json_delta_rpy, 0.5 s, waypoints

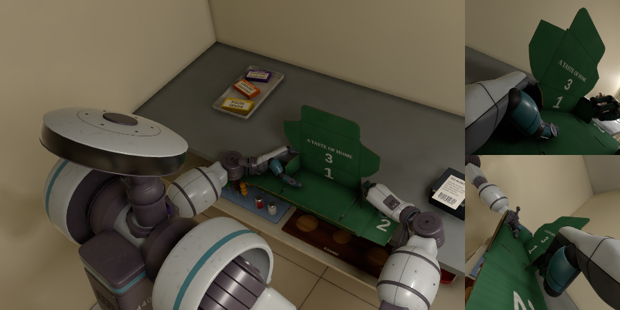R 672 -105 904, 38 63 -68, -2 73 68, 0, tips 30 55 100, 26 60 154, 8 54 93. L 654 134 879, 13 -92 -37, -96 -3 -27, 79, tips 33 -13 154, 30 -112 155, 6 -112 154. Base. Camera -254 -645 2215, 44 55 -71, 67 -73 -15

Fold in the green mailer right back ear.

{"right": {"position": {"x": -9.3, "y": 60.3, "z": -1.0}, "rotation": {"roll": 0.1, "pitch": 1.1, "yaw": 8.7}, "thumb": {"thumb_x": 0.0, "thumb_y": 0.5, "thumb_z": -0.3}, "index": {"index_x": -0.2, "index_y": -0.7, "index_z": 0.0}, "middle": {"middle_x": 0.1, "middle_y": -0.3, "middle_z": -0.5}}, "left": {"position": {"x": -1.3, "y": -1.1, "z": -7.4}, "rotation": {"roll": 0.3, "pitch": -0.7, "yaw": 0.0}, "grip": 0.94, "thumb": {"thumb_x": -26.7, "thumb_y": 29.6, "thumb_z": -5.6}, "index": {"index_x": 0.0, "index_y": -4.6, "index_z": -0.1}, "middle": {"middle_x": 0.0, "middle_y": -3.7, "middle_z": -0.1}}, "base": {"forward": 0.1, "left": 0.1, "turn_left": 0.0}}
